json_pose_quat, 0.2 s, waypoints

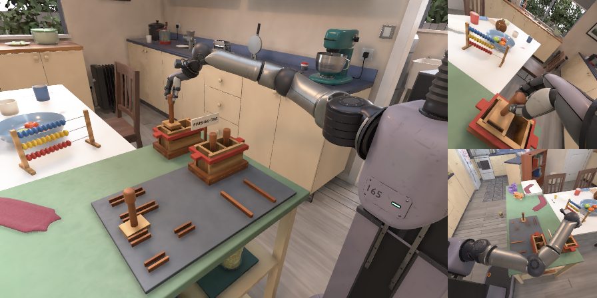R 321 -704 216, 32 7 -95, 24 -97 1, 21, tips 13 21 105, 18 54 106, 3 55 105, -11 49 102. Base. Camera 601 182 514, -44 -76 -48, -88 48 5
{"arm": {"position": [0.321, -0.704, 0.216], "rotation": [0.017, -0.979, -0.117, -0.164], "gripper": 0.021, "thumb": [0.013, 0.021, 0.105], "index": [0.018, 0.054, 0.106], "middle": [0.003, 0.055, 0.105], "ring": [-0.011, 0.049, 0.102]}, "base": [0.000, 0.000, 0.000]}

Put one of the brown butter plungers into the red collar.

{"arm": {"position": [0.322, -0.702, 0.212], "rotation": [0.010, -0.979, -0.125, -0.159], "gripper": 0.007, "thumb": [0.013, 0.024, 0.104], "index": [0.018, 0.052, 0.106]}}
